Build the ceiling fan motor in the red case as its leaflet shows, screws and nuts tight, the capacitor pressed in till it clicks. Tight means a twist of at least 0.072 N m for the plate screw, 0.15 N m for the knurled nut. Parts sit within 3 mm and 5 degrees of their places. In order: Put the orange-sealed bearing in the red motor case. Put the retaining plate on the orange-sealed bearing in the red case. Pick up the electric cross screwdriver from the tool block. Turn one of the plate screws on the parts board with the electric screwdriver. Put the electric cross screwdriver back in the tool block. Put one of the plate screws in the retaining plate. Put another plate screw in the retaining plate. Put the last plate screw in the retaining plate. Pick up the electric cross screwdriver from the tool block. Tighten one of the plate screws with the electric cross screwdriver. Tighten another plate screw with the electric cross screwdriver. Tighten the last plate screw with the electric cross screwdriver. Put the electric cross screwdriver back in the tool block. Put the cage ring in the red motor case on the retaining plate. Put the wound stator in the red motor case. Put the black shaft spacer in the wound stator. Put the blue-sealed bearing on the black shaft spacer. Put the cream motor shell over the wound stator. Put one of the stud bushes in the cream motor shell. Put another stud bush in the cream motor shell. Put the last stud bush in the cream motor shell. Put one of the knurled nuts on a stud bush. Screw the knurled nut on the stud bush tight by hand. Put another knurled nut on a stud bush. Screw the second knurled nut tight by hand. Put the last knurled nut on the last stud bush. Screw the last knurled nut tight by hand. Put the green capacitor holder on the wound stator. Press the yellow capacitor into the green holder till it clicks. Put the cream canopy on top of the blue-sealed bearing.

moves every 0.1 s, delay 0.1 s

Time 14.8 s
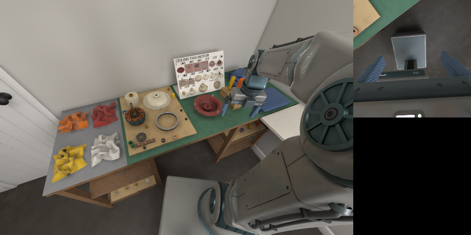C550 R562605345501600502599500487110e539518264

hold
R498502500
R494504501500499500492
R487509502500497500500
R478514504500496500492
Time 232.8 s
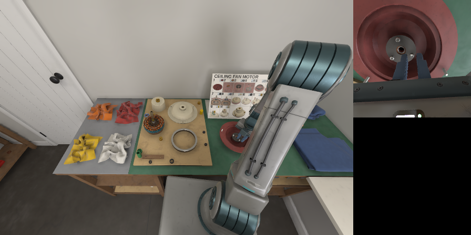C550 R591663349502600501558500418017e559533309

R501462499500499500500
R504461499500494500500
R509463499500489500506
R514465501500486500500
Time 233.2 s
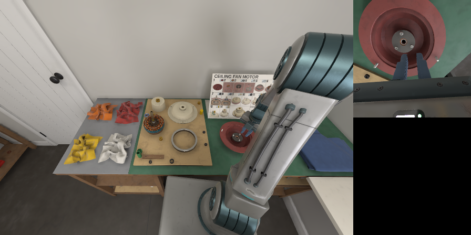C550 R591648349502600501561500421017e554527299

R518467502499484500507
R522469502499483500500
R525471501500483500508
R527472501500484500500
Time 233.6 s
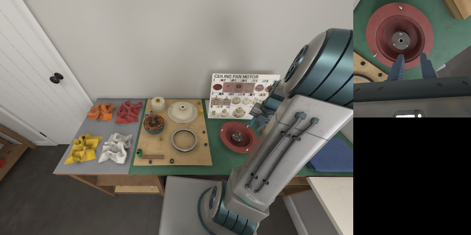C550 R598633350502600501577499436030e554524292

R527472502500484500508
R528473502500483500500
R529474501500483500508
R531477499500484500500
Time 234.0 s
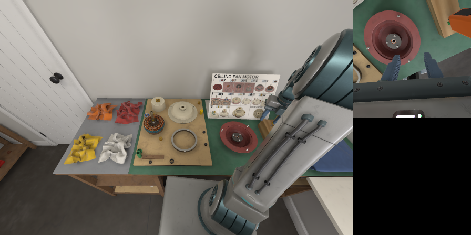C550 R610621350501600502590500457046e557524290

R533481499500484500506
R535486498500484500500
R536491497500484500500
R536497496500488499500
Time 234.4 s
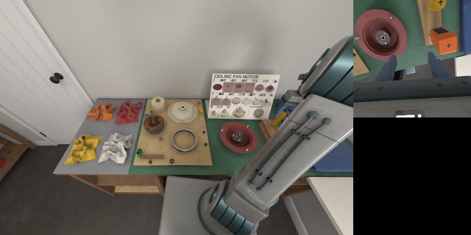C550 R623613350500600502598500480060e562526292

R535502495500492499500
R530508496
R524512497
R514512499
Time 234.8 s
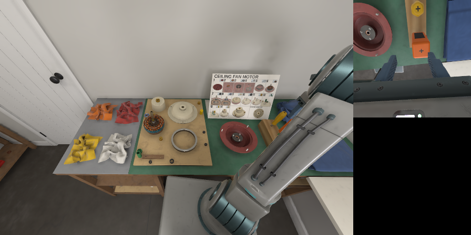C550 R637613348500600502600500493060e571530295

R505510500
hold
R499502500
hold
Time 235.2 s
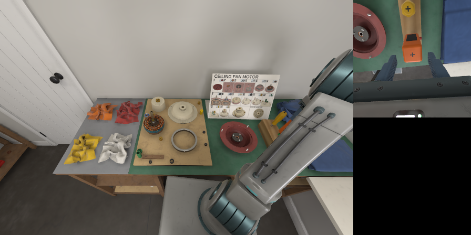C550 R641618348501600502600500493060e574532297

hold
R500502501
R500506501500500500503
R500512501
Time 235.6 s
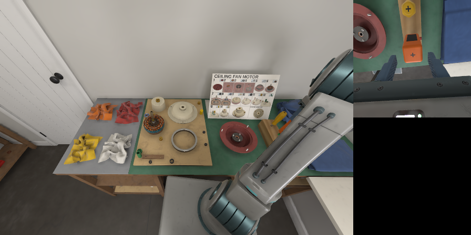C550 R641618348501600502600499493060e574532297

R500518501500500500493
R501522501
R502525501501500500500
R502526499
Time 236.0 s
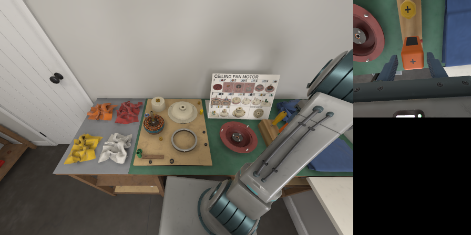C550 R641625348501600502600499493056e575534299

R501525498
R500523499
R499520500501500500503
R499514500
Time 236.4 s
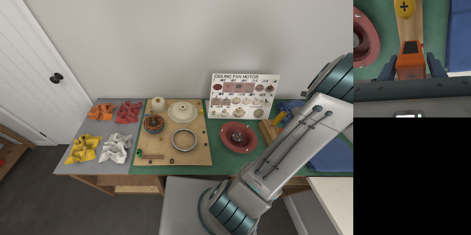C550 R642636348501600503600500493056e578536301

R500508500500500500495
hold
R500501500
hold
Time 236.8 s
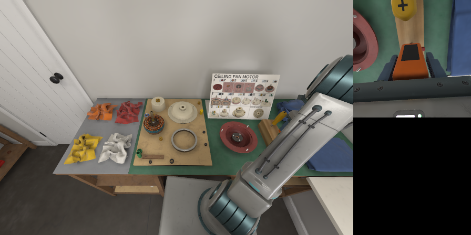C550 R642640348500600503600500493054e580537302

R500500500
hold
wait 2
R500500500500500500460
R500500500500500500460
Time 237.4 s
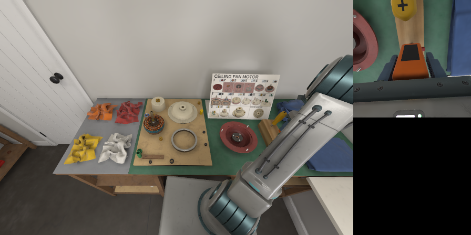C550 R642640348500600503600500493054e580538302

R500500500500500500460
R500500500500500500490
R500500500500500500490
R500500500500500500490
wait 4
R500495500
R500489500
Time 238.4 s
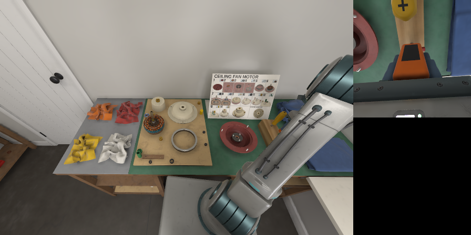C550 R641640348500600503600500493042e580538302

R500478500
R500470501
R500461501
R499456501
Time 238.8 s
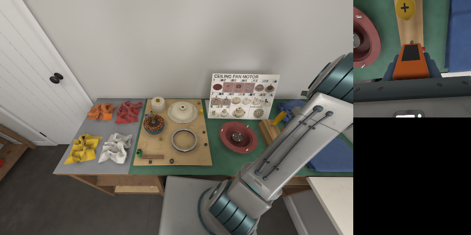C550 R641632348500600503600500493042e578535300

R491457503
R481463506
R469477508
R460490509
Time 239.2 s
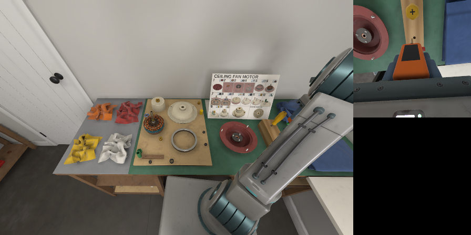C550 R638615349500600503600500493042e571531296

R456497510
R456499510499500500500
R456500510
R456499509
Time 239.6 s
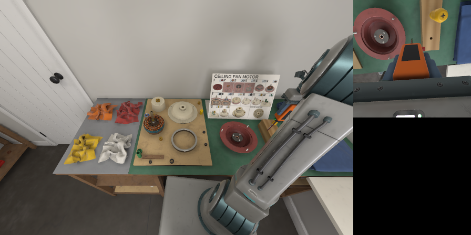C550 R620613353501600503600499493042e562526292

R457499509
R458502509
R462511510
R468520510
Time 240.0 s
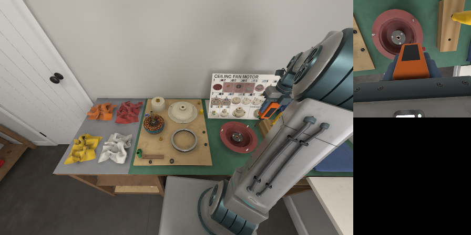C550 R602613358501600502600499493042e554523289

R481528505499500500500
R492531501
R498524500
R500515499
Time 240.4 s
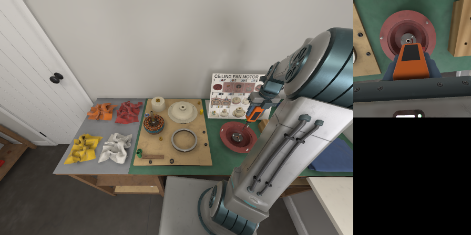C550 R593625360501600502600499493042e553524292

R500506499
hold
hold
R501499499
R502499499
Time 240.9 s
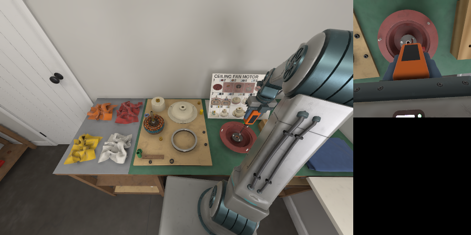C550 R593629360501600502600499493042e554525294

R502499498
R501500498
hold
hold
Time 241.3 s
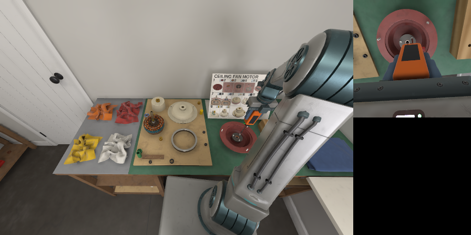C550 R593629359501600502600499493042e554525294

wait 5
R501498499
hold
hold
R500498500
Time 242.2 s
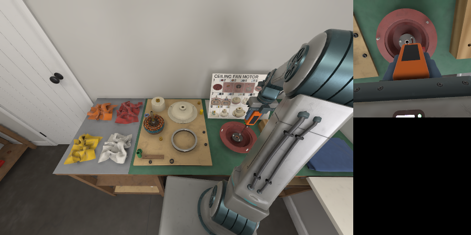C550 R594629359501600502600499493042e554525294

hold
R500498500
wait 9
R500500500
hold
R500501500
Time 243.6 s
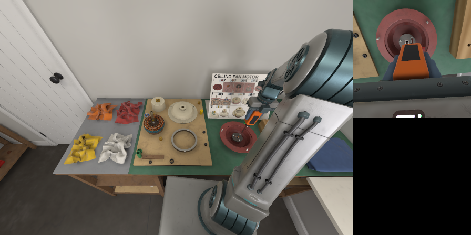C550 R594629359501600502600499493042e555525294

hold
R500501499
hold
R500501500
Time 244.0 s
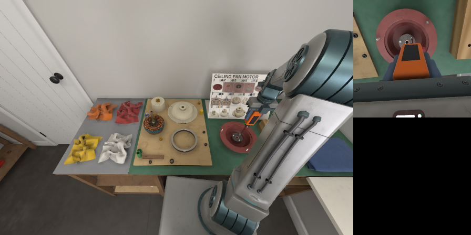C550 R594630359501600502600499493042e555525294

hold
R500501500
hold
R500501499
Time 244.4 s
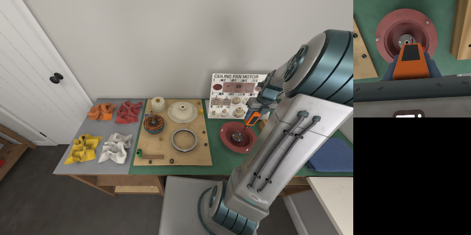C550 R594630359501600502600499493042e555525295

hold
R500501500
hold
hold
R500499500
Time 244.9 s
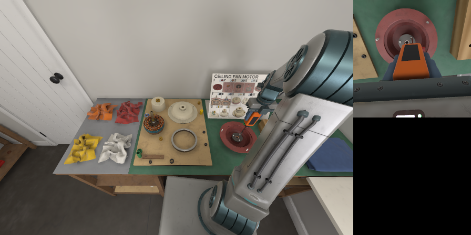C550 R594631359501600502600499493042e555525295

hold
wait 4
R500500500
hold
R500501500
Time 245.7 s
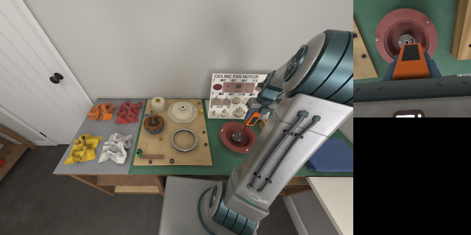C550 R594631359501600502600499493042e555525295

hold
R500500500
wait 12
R500498500
hold
R500497500
R500496500
hold
hold
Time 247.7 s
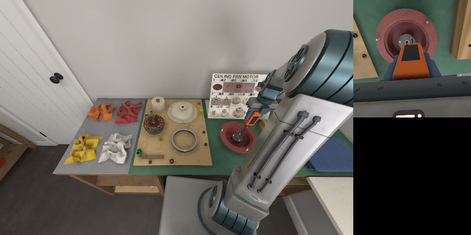C550 R594630359501600502600499493042e555525294

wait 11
R499499500
hold
hold
hold
hold
hold
hold
hold
R499498500
hold
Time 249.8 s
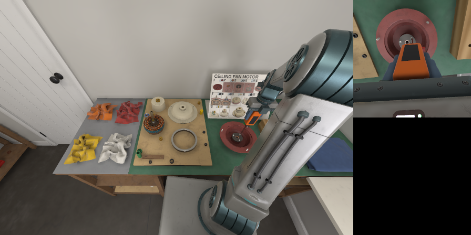C550 R594630359501600502600499493042e555525294

hold
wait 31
R500500500
R500501500
R499501500
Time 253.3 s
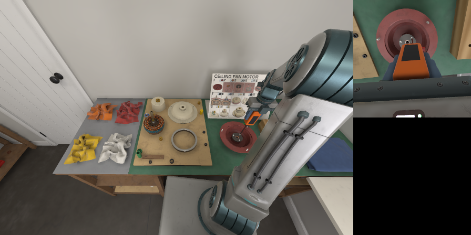C550 R593630359501600502600499493042e555525294

R499501500
hold
R500501499
hold
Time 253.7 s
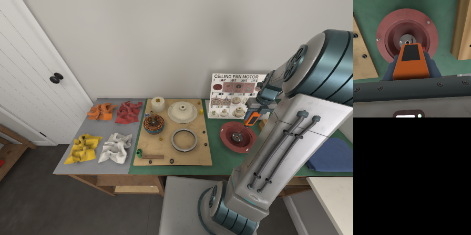C550 R593631359501600502600499493042e555525295

R500501500
hold
R500501500
hold
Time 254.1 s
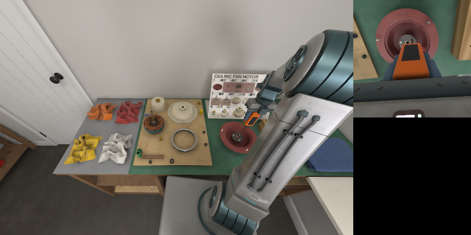C550 R593631359501600502600499493042e555525295

R500501500
hold
hold
hold
R500499500
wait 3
